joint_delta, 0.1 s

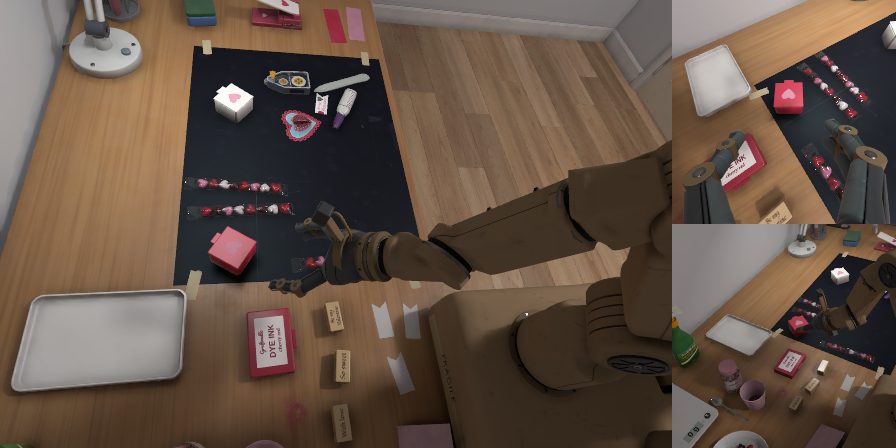R joints 22 23 135 13 -28 99, 418 -155 111, 66 -31 -68, -48 -88 -6, 80, tips 0 -48 123, 10 47 123, -10 47 123. Torso joints 360. Camera 470 66 625, -20 -46 -87, -98 11 17

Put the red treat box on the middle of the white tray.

R483612443616369481500t500500500i500500499m500500499
